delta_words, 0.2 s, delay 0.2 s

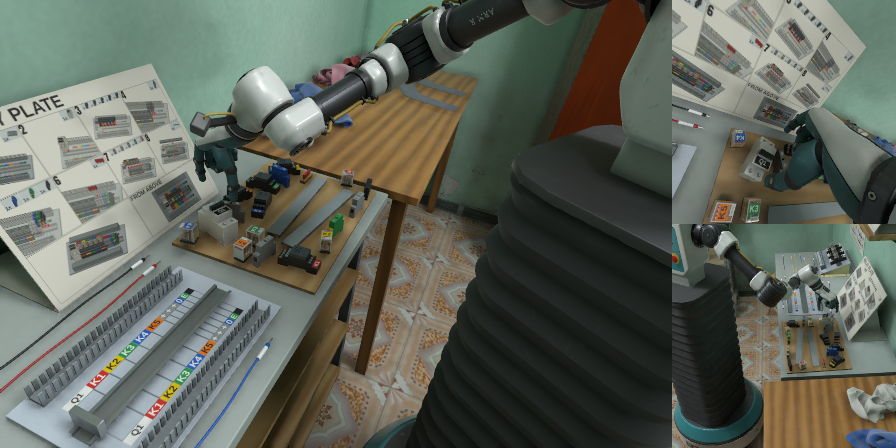R -177 423 696, 0 100 0, -77 0 64, 51, tips 15 2 125, 15 92 126, 6 43 74, -10 40 66, -21 39 60. Base. Camera 1322, 6 57 82, 99 -11 0

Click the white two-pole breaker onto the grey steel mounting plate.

R left 1 down 44 near 7 tipaway 0 close 22t500515500i500484500r500500500l501500500 B500500500
